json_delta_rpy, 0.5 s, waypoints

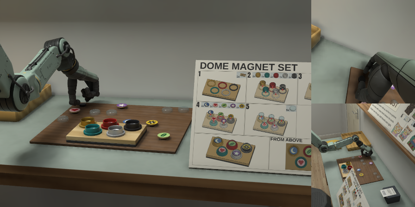R 761 9 17, 0 1 -100, 94 -34 -1, 16, tips 22 32 129, 23 82 131, 8 52 89, -13 49 80. Base. Camera -882 -771 622, 90 28 -32, 28 -96 -3

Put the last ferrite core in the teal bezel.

{"arm": {"position": {"x": -0.1, "y": 0.0, "z": -11.6}, "rotation": {"roll": 0.0, "pitch": -0.1, "yaw": -0.5}, "grip": 0.06, "thumb": {"thumb_x": 0.0, "thumb_y": 5.0, "thumb_z": 0.0}, "index": {"index_x": 1.2, "index_y": -7.9, "index_z": 0.0}, "middle": {"middle_x": 0.0, "middle_y": 0.0, "middle_z": 0.1}, "ring": {"ring_x": 0.0, "ring_y": 0.2, "ring_z": -0.7}}}
